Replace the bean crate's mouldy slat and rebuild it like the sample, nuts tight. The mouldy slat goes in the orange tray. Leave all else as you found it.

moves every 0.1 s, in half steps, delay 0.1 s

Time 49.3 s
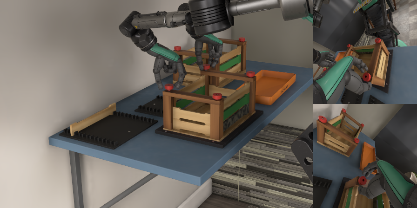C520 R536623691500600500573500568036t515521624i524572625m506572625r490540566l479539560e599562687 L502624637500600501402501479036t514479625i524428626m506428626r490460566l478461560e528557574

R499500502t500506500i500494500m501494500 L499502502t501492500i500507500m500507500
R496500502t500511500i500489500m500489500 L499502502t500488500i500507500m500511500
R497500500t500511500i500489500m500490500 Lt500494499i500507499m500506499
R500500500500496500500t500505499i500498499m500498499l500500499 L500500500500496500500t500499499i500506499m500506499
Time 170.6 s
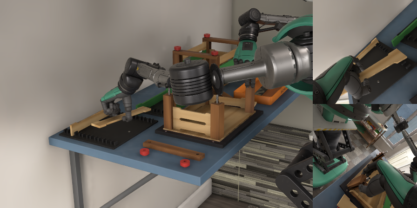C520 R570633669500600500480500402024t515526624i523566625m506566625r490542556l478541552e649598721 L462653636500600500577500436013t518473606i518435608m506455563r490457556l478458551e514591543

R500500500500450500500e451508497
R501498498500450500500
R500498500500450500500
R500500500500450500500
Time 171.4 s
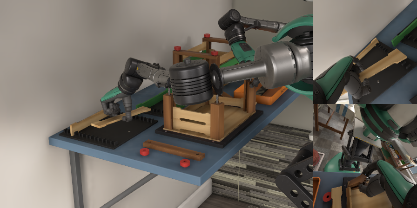C520 R570633669500600500550500413024t515526624i523566626m506566625r490542556l478541551e629602718 L462653636500600500577500436013t518473606i518435608m506455563r490457556l478458551e514591543

R500500500500450500500e462460500
R500500500501456498500e466462498
R500498500501462498500e474468497
R500498500500474500500
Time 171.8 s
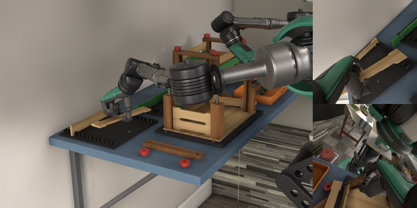C520 R570633668500600500577500436024t515526624i523566626m506566625r490542556l478541551e622595718 L462653636500600500577500436013t518473606i518435608m506455563r490457556l478458551e514591543

Re493490499
hold
Rt499508498i500495499m500496498r500501499
hold
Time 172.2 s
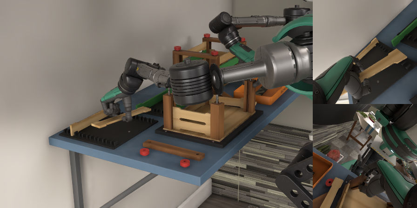C520 R570633669500600500584500446024t515526624i523566626m506566625r490542556l478541551e619592717 L462653636500600500577500436013t518473606i518435608m506455563r490457556l478458551e514591543

Rt500504499i500498499m500498499r500501500
Rt501500500i499500500m500499500r500499500
Rt501499500i499501500m500501500
Rt501498500i500502500m500502500
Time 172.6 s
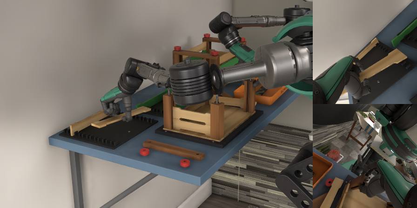C520 R570633668500600500584500446025t515526624i524566625m506566625r490542556l478541551e619592717 L462653636500600500577500436013t518473606i518435608m506455563r490457556l478458551e514591543

Rt500498500i500502500m500502500
Rt500497500i500503500m500503500
Rt500493500i500508500m500508500r500500503l500499501
Rt500495500i500507500m500507500r500499503l501498505
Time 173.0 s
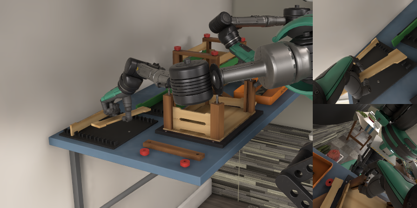C520 R570633669500600500584500445032t515523624i523569626m507569625r490541556l478541551e619592717 L461653636500600500577500436013t518473606i518435608m506455563r490457556l478458551e514591543

Rr500499507
Rl500499503
Rr500500503l500500502
Rr500500502l500500502
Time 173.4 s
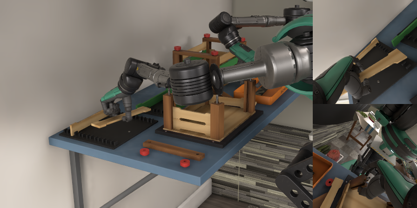C520 R570633669500600500584500445042t515519624i523576626m507576625r490540562l479539556e619592717 L461653636500600500577500436013t518473606i518435608m506455563r490457556l478458551e514591543

Rr500500502
Rr500500502l500500502
R500488500r500500502
R500468500l501500501e497470503
R500444500l501500501e496442505
R500422500500504500500e497434503
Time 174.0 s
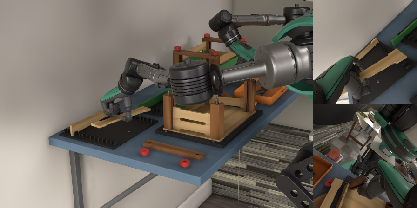C520 R570630669500600500584500446042t515518624i523576626m507576625r490540566l478539559e619590718 L461653636500600500577500436013t518473606i518435608m506455563r490457556l478458551e514591543

R496430505500518500500e509454505
R488464511498542499500e524482509
R483494517496560499500e537500512
R481506521496566499500e546506514
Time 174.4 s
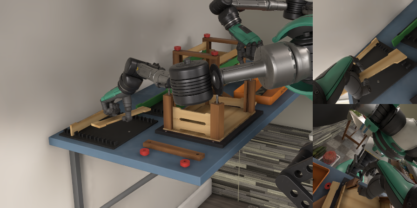C520 R569618669500600500575500434042t515518624i523576626m507576625r490540566l479539559e621580719 L461653636500600500577500436013t518473606i518435608m506455563r490457556l478458551e514591543

R481508521497566500500e547504512
R482510519498564499500e545512511
R482508519496564499500
R482508519496566499500
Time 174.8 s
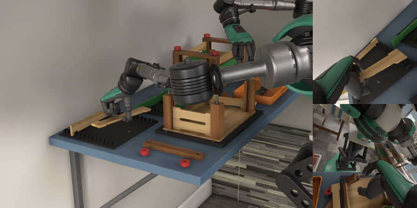C520 R565619674500600497536497407042t515518624i523576626m507576625r490540566l479539559e630582721 L462653636500600500577500436013t518473606i518435608m506455563r490457556l478458551e514591543

R482506519497566500500
R482510516497566500500
R481524518497562500500
R479548519496556499500
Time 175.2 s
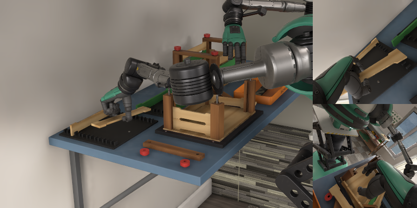C520 R561621678499600494489494401042t515518624i523576626m507576625r490540566l479539559e641584723 L462653636500600500577500436013t518473606i518435608m506455563r490457556l478458551e514591543

R481570518497540500500
R482582513499522502500e508516499
R487580507e496514499
R491566505500502500500
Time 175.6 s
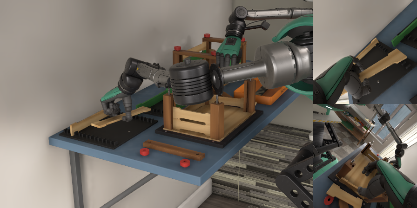C520 R557632681497600493461492408042t515518624i523576626m507576625r490540566l479539559e647587723 L462653636500600500577500436013t518473606i518435608m506455563r490457556l478458551e514591543

R495542503
R499518502
hold
hold
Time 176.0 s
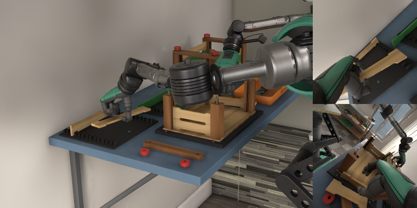C520 R555644682497600493459492409042t515518624i523576626m507576625r490540566l479539559e645589722 L461653636500600500577500436013t518473606i518435608m506455563r490457556l478458551e514591543

hold
R500518500t500505500i500494500m500495500
R500534500
R502540501500498500500i500494500m500495500
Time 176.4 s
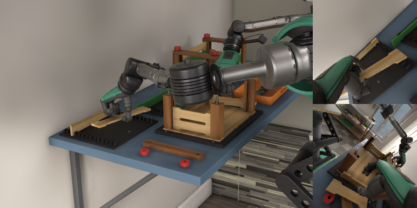C520 R555645682497600493459492409041t515519624i523575626m507575625r490540566l479539559e645590722 L461653636500600500577500436013t518473606i518435608m506455563r490457556l478458551e514591543

R500534500t500504500i500494500m500495500
R500520500t500504500i500494500m500495500
Ri500494500m500495500
Rt499504500i500494500m500494500
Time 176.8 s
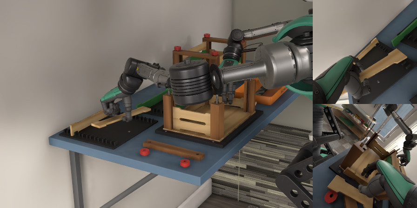C520 R555652682497600493460492409027t516525624i523566626m507568626r490540566l479539559e644592722 L461653636500600500577500436013t518473606i518435608m506455563r490457556l478458551e514591543

Rt499504500i500494500m500494500
R500500500t500504500i500494500m500494500
Rt500504500i500494500m500494500
Rt500504500i500494500m500494500
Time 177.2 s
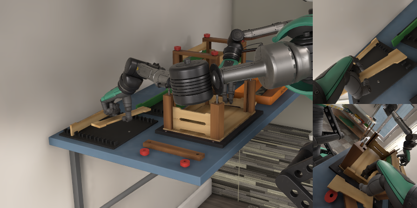C520 R555652682497600493460492409016t515529624i523559626m506561626r490540566l479539559e644592722 L462653636500600500577500436013t518473606i518435608m506455563r490457556l478458551e514591543

Rt500505500i500493500m500494500
Rt500505500m500494499
Rt500505500i500496499m500495500
Rt500504499i499496498m500498499
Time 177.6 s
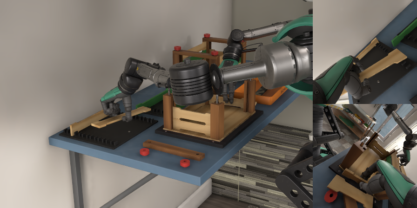C520 R555652682497600493460492409005t515533625i524553627m507554626r490540566l479539559e644592722 L461653636500600500577500436013t518473606i518435608m506455563r490457556l478458551e514591543

Rt501510496i499494497m499497497r500500498l500500498
Rt502515494i498492497m499494496r500500497
Rt502515495l501500497
Ri498492497r500500497
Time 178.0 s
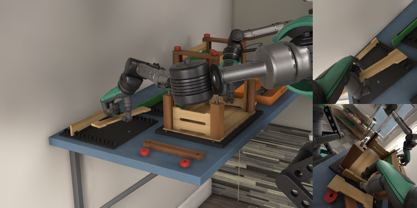C520 R555652682497600493460492409003t515534624i524552626m506553625r490540564l479539558e644592722 L461653636500600500577500436013t518473606i518435608m506455563r490457556l478458551e514591543

R503498500r500500497l501501498
R513492497l500500498
R521482496r500500497l500500498
R519466505
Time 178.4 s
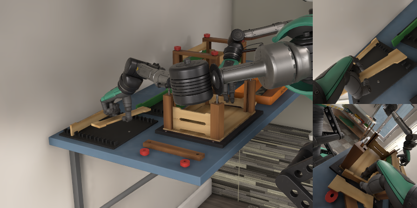C520 R555652682497600493460492409003t515534624i525551626m506553625r490540561l479540556e645592722 L461653636500600500577500436013t518473606i518435608m506455563r490457556l478458551e514591543

R513452516500502500500t502515495r500501497l500501498
R506442515500504500500
R501440511500506500500
R497440507500508500500i497492497r500501498l500501498
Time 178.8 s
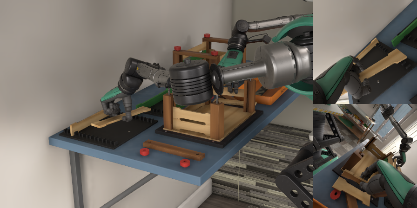C520 R559643684497600493458492409003t515534624i525551626m506553625r490541558l479540553e650589722 L462653636500600500577500436013t518473606i518435608m506455563r490457556l478458551e514591543

R495440503500510500500e504478501
R493440499500512500500e502476501
R493440499500512500500r499501499
R493450499500510500500
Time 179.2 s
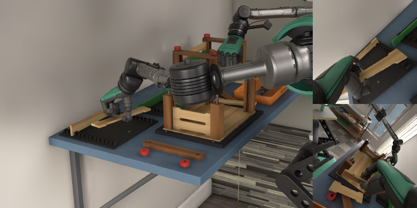C520 R558630685496600493452492413003t515534624i524551626m506553625r490542556l478541551e651585722 L461653636500600500577500436013t518473606i518435608m506455563r490457556l478458551e514591543

R494462501500506500500
R497480500
R500492500498502499500
hold
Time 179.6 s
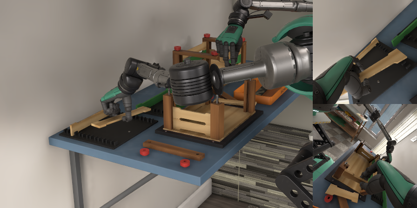C520 R557622685496600494448492415003t515534624i524551626m506553625r490542556l478541551e651583723 L462653636500600500577500436013t518473606i518435608m506455563r490457556l478458551e514591543

R500500500500500500500
Rr500498501
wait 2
Rr500499501
Rr500499501
Rr500499501
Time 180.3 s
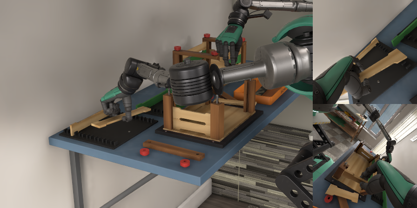C520 R557622685496600493447492415003t515534624i524551626m506553625r490540557l478541551e651583723 L461653636500600500577500436013t518473606i518435608m506455563r490457556l478458551e514591543

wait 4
L501484498
L501466498
L500444500e498474496
L502428501e498468496
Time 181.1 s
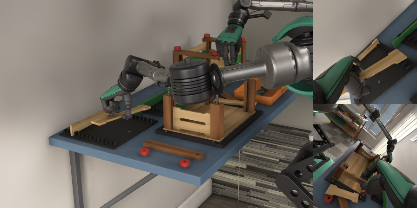C520 R557622685496600493447492415003t515534624i524551626m506553625r490539558l478541551e651583723 L461650635500600500577500436013t518473606i518435608m506455563r490457556l478458551e514590543

L503414500e499468494
L504410498e500468497
L510408498
L521410494500504500500
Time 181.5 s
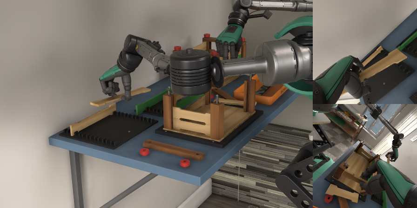C520 R557622685496600493447492415003t515534624i524551626m506553625r490539558l478541551e651583723 L462636636500600500577500436013t518473606i518435608m506455563r490457556l478458551e513583542

L538422487499508502500
L558436482497510500500
L574456478498512499500
L584474475500514497500
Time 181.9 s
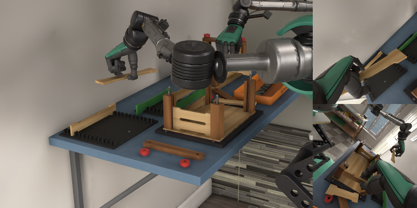C520 R557622685496600493447492415003t515534624i524551626m506553625r490539558l478541551e651583722 L469617633499600500574501433013t518473606i518435608m506455563r490457556l478458551e515578537

L588488473500516500500e519494448
L588494473500516500500e519494454
L584496475498516499500e518498458
L576496479500514497500e516498467
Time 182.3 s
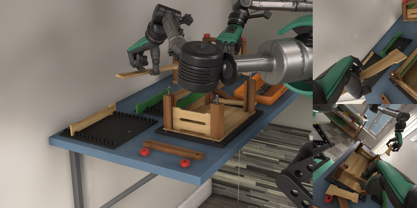C520 R557622685496600493447492415003t515534624i524551626m506553625r490539558l478541551e651583723 L487613628499600500567501425013t518473606i518435608m506455563r490457556l478458551e518577527

L561498482500512497500
L543500488498508499500
L522500495
L508500499
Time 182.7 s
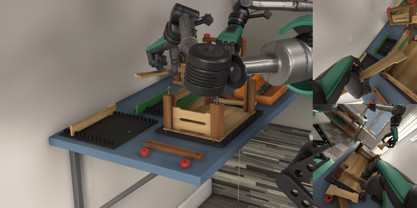C520 R557622685496600493447492415003t515534624i524551626m506553625r490539558l478541551e651583722 L500612625499600500560500420013t518473606i518435608m506455563r490457556l478458551e521577521

hold
hold
R496498492498506499500
R490496484497510495500
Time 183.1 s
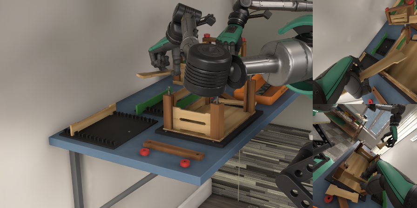C520 R557622685496600493447492415003t515534624i524551626m506553625r490539558l478541551e651583722 L501612624499600499560500420013t518473606i518435608m506455563r490457556l478458551e521577521

R488496480497510495500
R487500482497506497500
R488502480498504499500
R489502481
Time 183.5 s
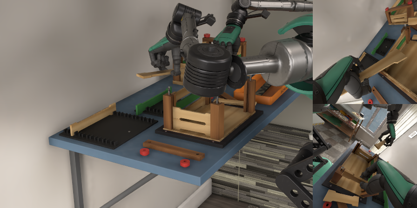C520 R554622682498600491442492419003t515534624i524551626m506553625r490539558l478541551e649583723 L501612624499600499560500420013t518473606i518435608m506455563r490457556l478458551e521577521

R494500488
hold
hold
R500498500
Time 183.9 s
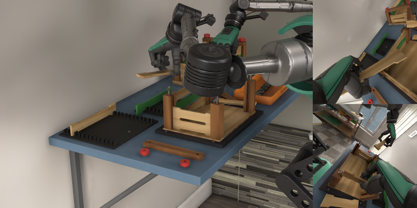C520 R553622679498600491441492420003t515534624i524551626m506553625r490539558l478541551e647583723 L501612624499600499560500420013t518473606i518435608m506455563r490457556l478458551e521577521

hold
R500502500498500499500
R500504500498502499500
R500504500498502499500
R500504500
R500508500
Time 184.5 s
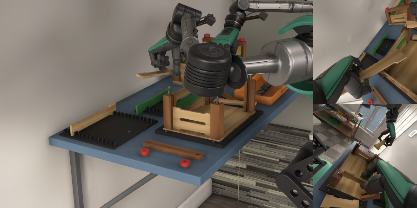C520 R553623679499599490441491420003t515534624i524551626m506553625r490539558l478541551e647583723 L501612624500600499560500420013t518473606i518435608m506455563r490457556l478458551e521577521

R500510500
R500510500
R500510500
hold
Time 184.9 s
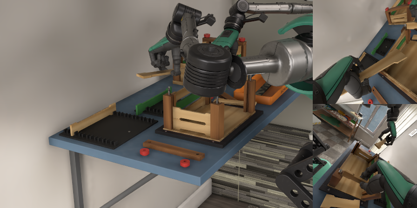C520 R553625679499599490440491420003t515534624i524551626m506553625r490539558l478541551e647584723 L501612624499600499560500420013t518473606i518435608m506455563r490457556l478458551e521577521

hold
hold
R502516501
R500536500
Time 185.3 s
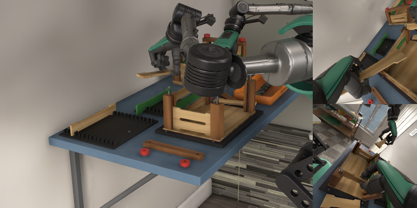C520 R553626679499599490440491420003t515534624i524551626m506553625r490539558l478541551e647584723 L501612624499600499560500420013t518473606i518435608m506455563r490457556l478458551e521577521

R500554500
R500564500
R500570500
R500568500e496514499
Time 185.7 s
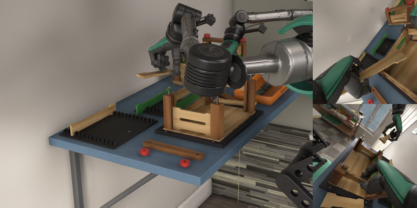C520 R553636679499599490441491420003t515534624i524551626m506553625r490539558l478541551e647588722 L501612624499600499560500420013t518473606i518435608m506455563r490457556l478458551e521577521

R500560500
R500552500
R500538500
R502526501
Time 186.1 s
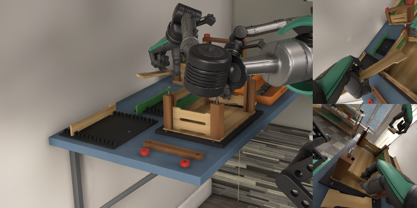C520 R553649679499599490441491420003t515534624i524551626m506553625r490539558l478541551e646591722 L501612624499600499560500420013t518473606i518435608m506455563r490457556l478458551e521577521

hold
R500504500
hold
hold
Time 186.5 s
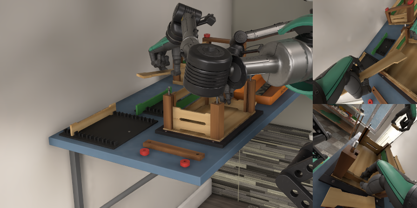C520 R553652680499599490441491420003t515535624i524551626m506553625r490539558l478541551e646592722 L501612624499600500560500420013t518473606i518435608m506455563r490457556l478458551e521577521

R500500500t502511497i498494498m500496498r500499501 L502498507505498504500
R500498500t500504499i499498499m500498499r500499500 L506494515510496510500
Rt500499500i500501500m500501500r500501500 L511490522515494517500
Rt500499500i500501500m500501500r500501500 L511490527519492521500
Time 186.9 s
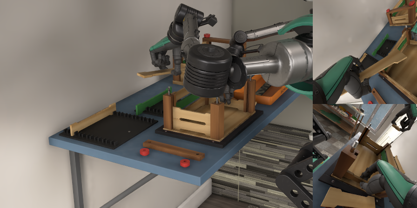C520 R553652680499599490441491420003t515534624i524552626m507553625r490538558l478541551e646592722 L502612626496600503561504421013t518473606i518435608m506455563r490457556l478458551e521577521

Rt500498500i500502500m500502500 L513490531521492522500
R500496500t500498500i500502500m500502500 L513490531521492522500
R500478500t500495500i500507500m500507500r500500501l500499501 L515490533521492522500
R500454500t500491500i500514500m500512500r500500504l501498503 L516490531521492522500
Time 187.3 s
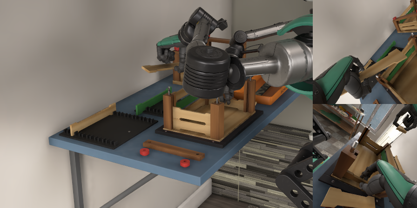C520 R553652680499599490441491420007t515532624i524554626m507555625r490539558l478541551e646592722 L503610632483597514563522425013t518473606i518435608m506455563r490457556l478458551e520579522

R500426500t500494500r500500503l500498505 L516490531521492522500
R500406500t500498500r500501505 L513490531522492523500e487510526
R501396498r500501504l500500502e503464503 L513490531522492523500e486508533
R500392500l501500502 L513490531521492522500
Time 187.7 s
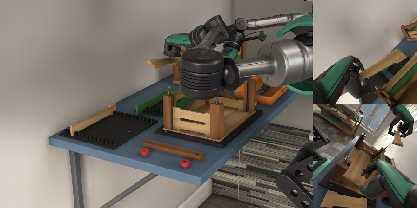C520 R552641680499599490441491420027t515525624i524566626m507566625r490539561l478539555e647588722 L506608639466590527562543434013t518473606i518435608m506455563r490457556l478458551e518581527

R498388499r500500502 L513490531521492522500
R498392499500504500500l500500502 L513492531521492522500
R491394498501514498500r500500501l500500502 L512490533521492525500
R483398496503526497500e486460499 L514492534521492525500
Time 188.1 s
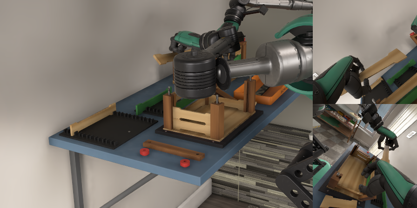C520 R552615679499599490440491421027t515526624i524568626m507567625r490540565l479539558e646581723 L508605647449577538556564447013t518473606i518435608m506455563r490457556l478458551e515584535

R475412493505538497500 L514492534522492523500
R471428492508548496500l500500501 L513492531521492522500
R468438492508550496500 L513492531521492522500e494518559
R466440491505550497500 L512492533521492522500
